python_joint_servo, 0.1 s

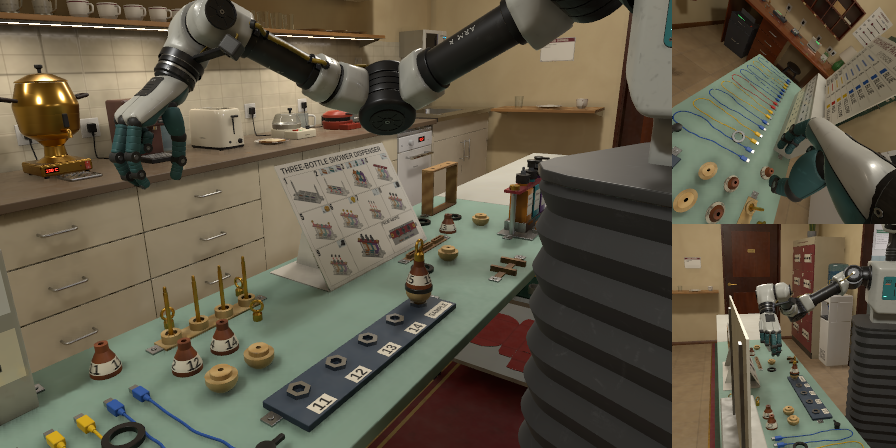R joints 26 56 91 68 -82 -18, 496 -489 328, 0 -1 -100, 93 36 0, 40, tips 14 19 124, 24 75 126, 6 75 125, -10 40 66, -22 39 59. Torso joints 459. Base. Camera 610 250 459, -46 -84 -29, -87 49 -3
arm.servo_j([0.451, 0.974, 1.594, 1.185, -1.425, -0.321])
arm.gripper.move(0.040)
arm.move_thumb(0.014, 0.019, 0.124)
arm.move_index(0.024, 0.075, 0.126)
arm.move_middle(0.006, 0.075, 0.125)
arm.move_ring(-0.010, 0.040, 0.066)
arm.move_little(-0.022, 0.039, 0.059)
torso.move(0.459)
base.move(0.000, 0.000, 0.000)

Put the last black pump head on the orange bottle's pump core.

arm.servo_j([0.450, 0.976, 1.593, 1.187, -1.422, -0.322])
arm.move_thumb(0.015, 0.019, 0.124)
arm.move_middle(0.006, 0.074, 0.125)
base.move(-0.001, 0.004, 0.065)
